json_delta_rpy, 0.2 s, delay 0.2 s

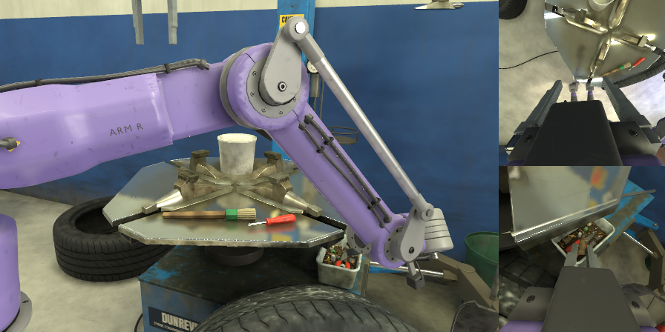R 546 -535 105, 64 48 -60, 66 -74 11, 16. L 494 -42 570, 0 0 -100, 0 -100 0, 80. Camera -224 -559 519, 89 35 -28, 37 -93 2

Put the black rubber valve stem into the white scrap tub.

{"right": {"position": {"x": 5.6, "y": 5.8, "z": -9.8}, "rotation": {"roll": 0.2, "pitch": 0.1, "yaw": -0.2}, "grip": 0.00}}
